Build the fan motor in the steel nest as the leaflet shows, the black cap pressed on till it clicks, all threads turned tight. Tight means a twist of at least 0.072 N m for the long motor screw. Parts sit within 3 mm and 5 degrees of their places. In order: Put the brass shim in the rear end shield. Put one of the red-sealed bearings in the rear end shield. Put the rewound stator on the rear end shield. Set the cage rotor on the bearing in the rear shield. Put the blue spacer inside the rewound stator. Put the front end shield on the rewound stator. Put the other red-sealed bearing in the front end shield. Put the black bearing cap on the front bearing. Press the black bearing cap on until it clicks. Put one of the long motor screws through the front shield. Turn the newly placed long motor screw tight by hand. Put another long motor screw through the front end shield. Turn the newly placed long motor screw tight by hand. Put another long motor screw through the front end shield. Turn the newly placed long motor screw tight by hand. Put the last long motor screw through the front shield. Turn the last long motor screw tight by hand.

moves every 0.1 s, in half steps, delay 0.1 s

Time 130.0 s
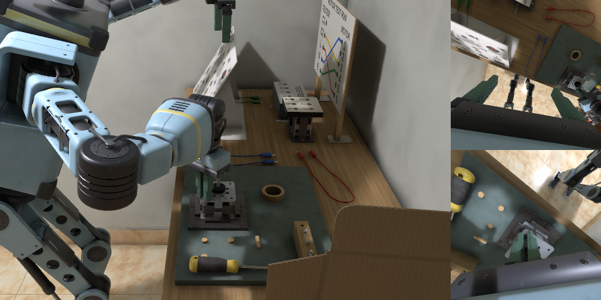C529 R493663486500600500423500564008e456605419 L500593581500600500518500402110e462572638

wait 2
R501500497500546500500
R501500497500592500500
R501500497500610500500
R501500497501612502500e500498500
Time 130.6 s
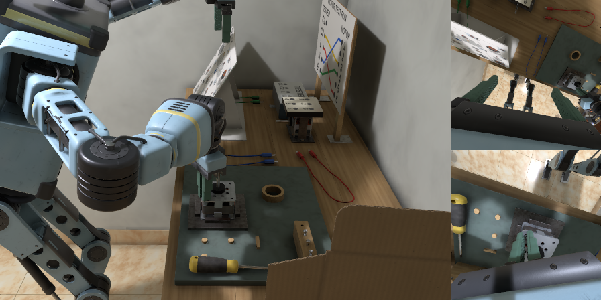C529 R493663487500600500467500594008e456606419 L500593581500600500518500402110e462572638

R502500496501612502500
R502500496498612501500
R502500496498612501500
R502500496500612500500
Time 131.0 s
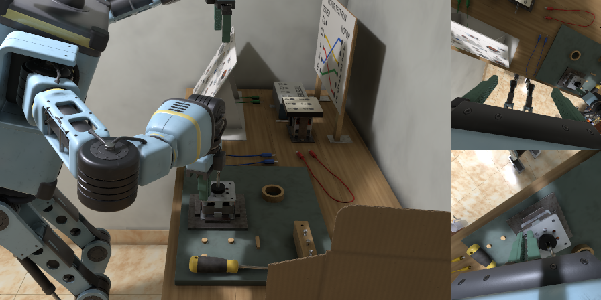C529 R493663487500600501557500582008e456606419 L500593581500600499518500402110e462572638

R501500495500612500500e497498499
R501500495498612501500
R501500495498612501500
R501500495498612501500
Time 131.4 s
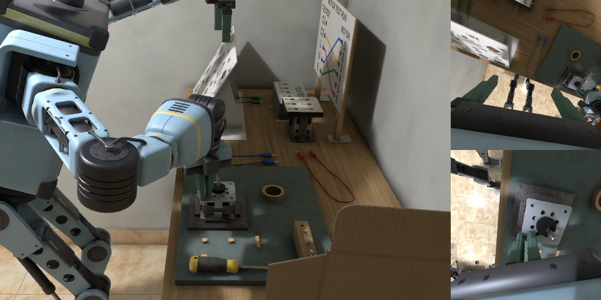C529 R493663487500600501597500523008e456606419 L501593581500600500518500402110e462572638

R501500495499612503500e501494497
R500500496501612502500
R499500494498612501500
R499500494499612503500
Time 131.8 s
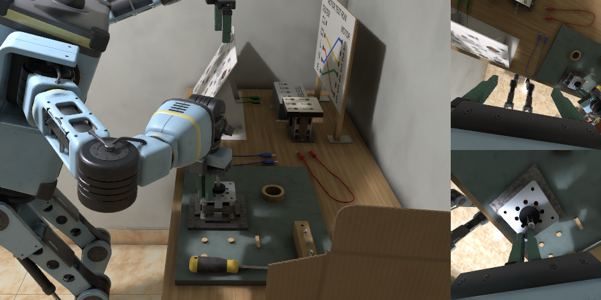C529 R493663487501600501582500443008e456606418 L501593581500600499518500402110e462572638

R499500494499612503500
R499500494499612503500
R497498495498612501500
R498498497498612501500e499498498
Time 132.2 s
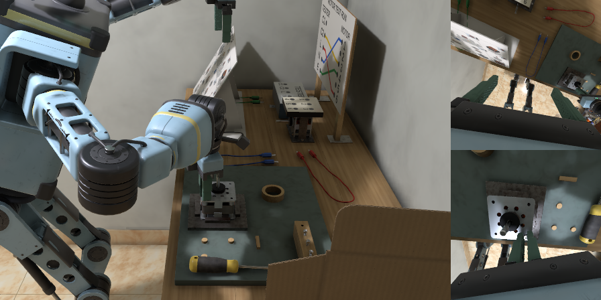C529 R493663487501600500513500401008e456607419 L501593581500600500518500402110e462572638

R498498497501612502500
R498498497501612502500
R498498497501614502500
R498498497499612503500e502496499
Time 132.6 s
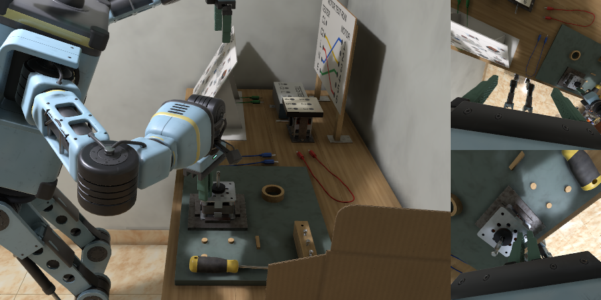C529 R493663487500600500427501432008e456608419 L501593581500600500518500402110e462572638

R498498497499612503500
R499498498501612502500
R499498498500612500500
R499498498500596500510
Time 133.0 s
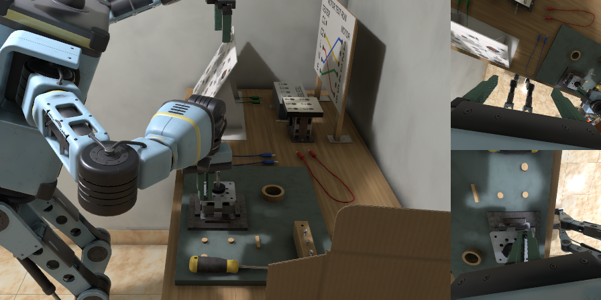C529 R493664486500600500400500498008e456608419 L501593581500600500518500402110e462572638

R499498498500518500508
R499498498500434500500
R500500500497398499500e503494501
R501500502499390498500
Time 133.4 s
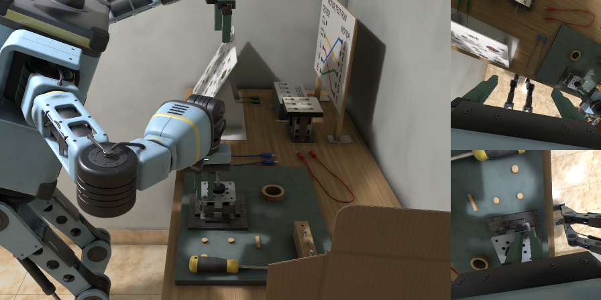C529 R493663486500600500404500472016e456608418 L500593581500600500518500402110e462572638

R501500502500390500500
R500502500498390501500
R500500500499388498500
R500500500499390498500e499494498
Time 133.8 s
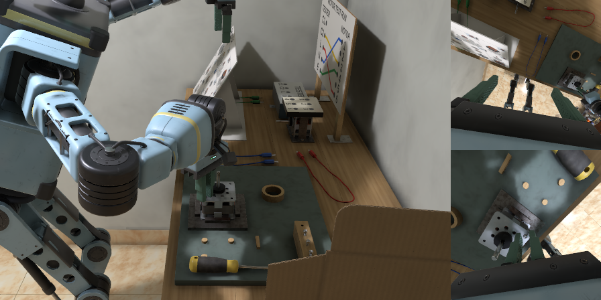C529 R493663486500600500456500410016e456608419 L501593581500600500518500402110e462572638

R499500498500390500500
R500500500500390500500
R500502500499388498500
R500500500499390498500
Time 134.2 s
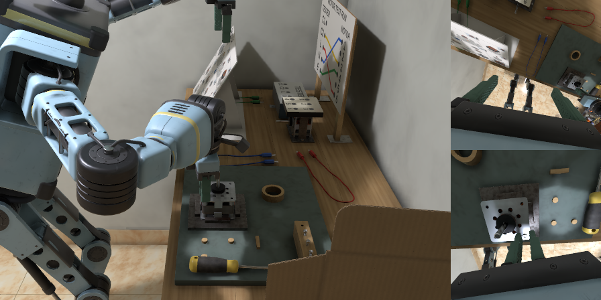C529 R493664486500600500537500407016e456607418 L501593581500600500518500402110e462572638

R500500500499388498500e501496502
R500500500499388498500
R500500500499390498500
R500500500498390501500
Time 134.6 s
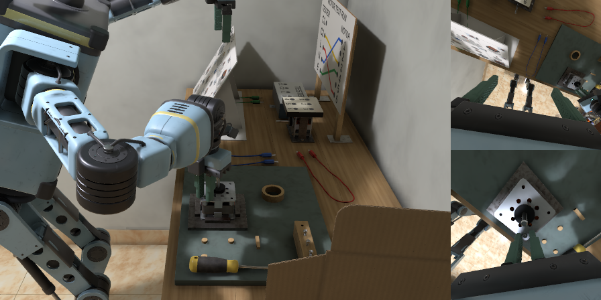C529 R493664486500600500594500466016e456607418 L500593581500600500518500402110e462572638

R500500500498388501500e502496499
R500500500499390498500
R500500500499390498500
R500502500499390498500
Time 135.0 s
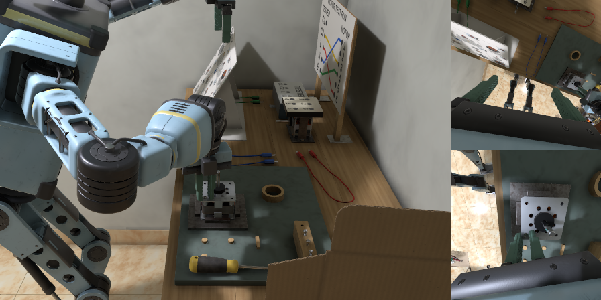C529 R493663486500600500588500547016e456606419 L500593581500600500518500402110e462572638

R500500500500390500500e502494499
R500500500500390500500
R500500500499390498500
R500500500499390498500
